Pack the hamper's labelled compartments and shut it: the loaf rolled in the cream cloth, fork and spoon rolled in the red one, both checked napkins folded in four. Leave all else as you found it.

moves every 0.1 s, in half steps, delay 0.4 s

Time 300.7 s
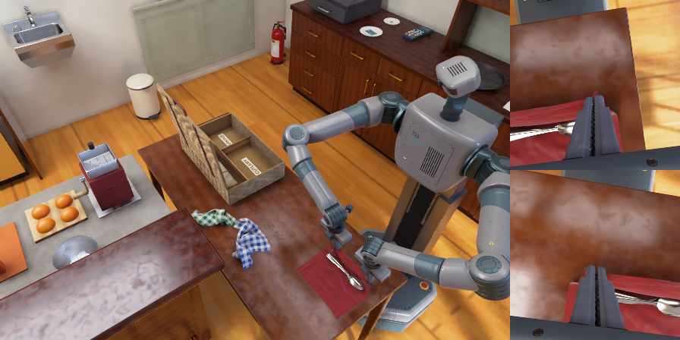C545 R577839466520597513557500418002e534745533 L603839429520597514557501418003e653734376

R471510485511500484500 L475508480511500481500
R473516486512500486500 L476516481511500484500e455530530
R476520489512500486500 L481520482510502485500e461534529
R483520493510500490500 L486520485506502487500
R488516496507500493500 L492516490504502491500
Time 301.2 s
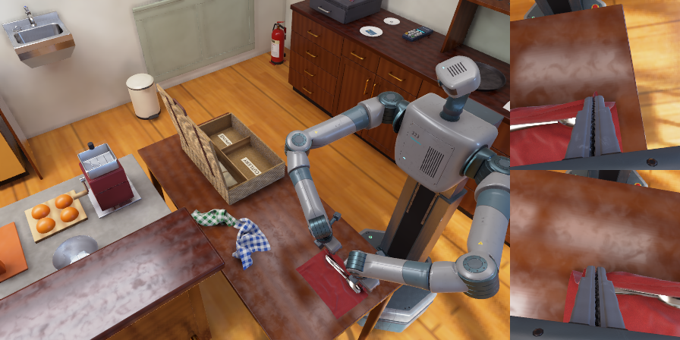C545 R571839462533592522557499418002e536749528 L597839425532592523557500418003e647739379

R492510502 L496508495
L501504498499500497500
R497500505500498500500 L503500499
hold
hold
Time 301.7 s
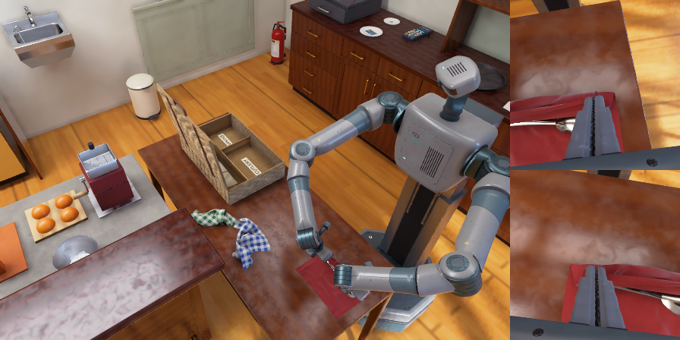C545 R567843459541587528556500417002e540756522 L592843422540587529557501418003e640745384

R499500504502500501500
R498496503 L501496498
R494492501 L498492496
R489488498 L492486494
R486484493 L486484493
R482486490 L482484490
R479490488e513494475 L480490486
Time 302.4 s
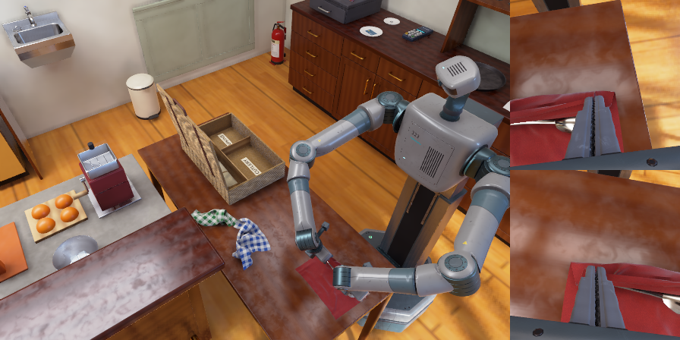C545 R566844459542586528556499417002e541756521 L592843422541587529557501418003e639746385

R477498487 L480496486
R477504487 L480506486
R481510489 L484510489
R486510493 L487510491
R492508497 L492506494
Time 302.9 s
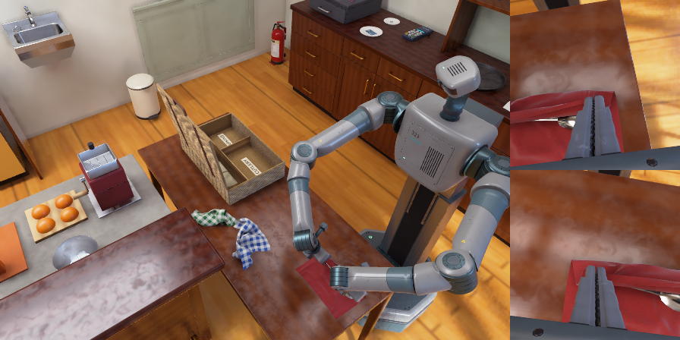C545 R563841457542586528556500417002e542755519 L589841420541587529557500418003e637745386

hold
hold
R501498503
hold
hold
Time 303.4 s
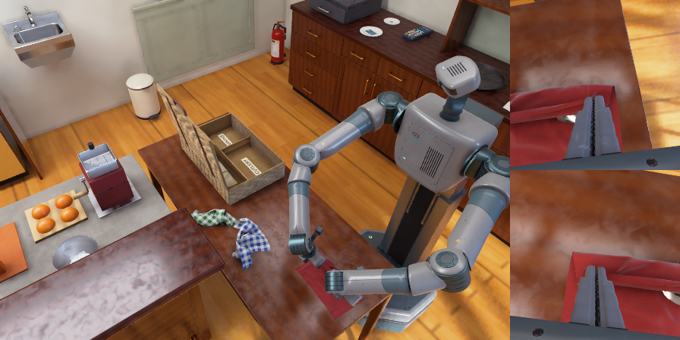C545 R559843454542586528556500417002e544756515 L585843417541586529557500418003e635748389

R498506499 L497502501
R498514496500498500514 L496504499500500500514
R498514496 L496504499
hold
hold
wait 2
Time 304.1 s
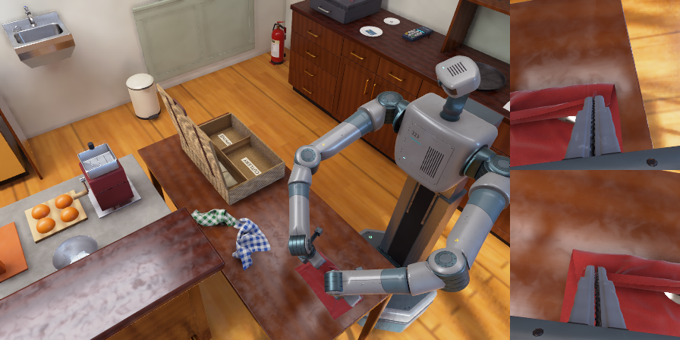C545 R559844454541586528557500418016e545757514 L585844417541587529557500418005e634748389

hold
R493500495498500503500 L491498496498500503500
R484502489494500508503 L481498489495500507503
R468504480491500513500 L469500478491500513500
R458500476488500518506 L460500473488500518505
R458488476485500521500 L462490471482500522500
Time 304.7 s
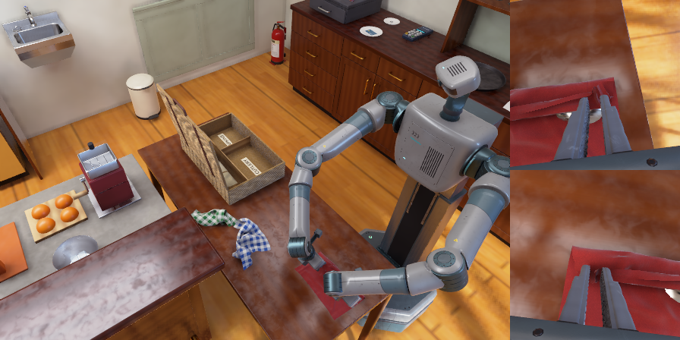C545 R559846453541586529557500418016e546758513 L584844417541587529557500418017e634749390

R463472479483500525505e481460516 L468480473483500525505
R470458487484500523500e477450523 L476468479484500523500e516458484
R477450491485500521500e477448526 L483464483485500521500
R485448497488500518500e480448522 L489458488486500520500
R490446500489500516500e481454524 L496454492489500516500
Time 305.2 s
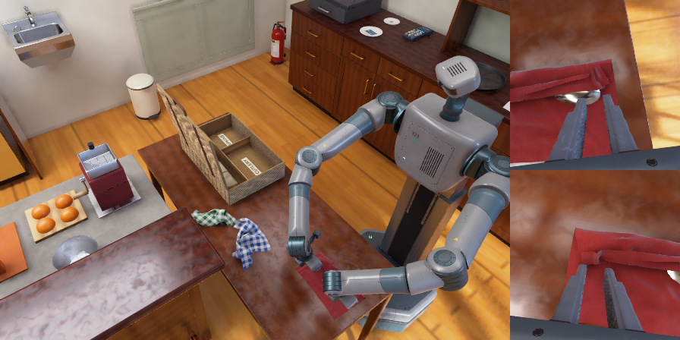C545 R552846449533592523557500418025e545756513 L578844412533592523557500418025e633747390

R495446504490500515500e483454525 L502450494490500515500
R498446503489502512500 L502446497491500513503
R498446506489500512500 L504446498491500513500
R500448507492500512503 L504446501492500512500
R501456506493500510500 L504454501493500510500
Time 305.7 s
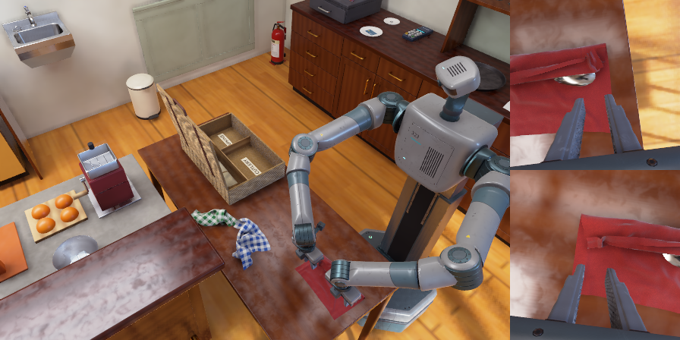C545 R547836447518598513557501418030e540744519 L574837408518598512557500418030e639737385

R504468505495500507500 L506466502495500507500
R502482504 L503480502
R501492503499500502500 L503490502
hold
hold
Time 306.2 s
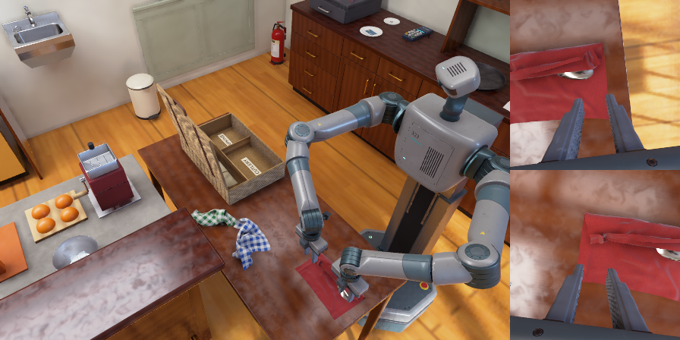C545 R546826447508599506557500418033e537735525 L574826407509599506557500418033e645727381

hold
hold
hold
R494506498499500502500 L491506499499500502500
R486516493498500503500 L480516494498500503500
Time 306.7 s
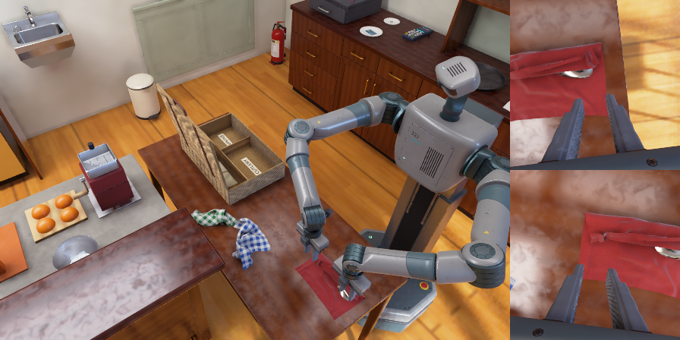C545 R546824448507600505557500418033e536733526 L575824407507600505557500418033e646726381

R477530487497500505500 L467530487495500507500
R471540482495500507500 L461540483494500508500
R471550482494500508500 L462550481494500508500
R473554486493500510497 L464554482493500510500e471534517
R478558490494500508500e509534484 L471560485
R485562494 L478560490497500505497
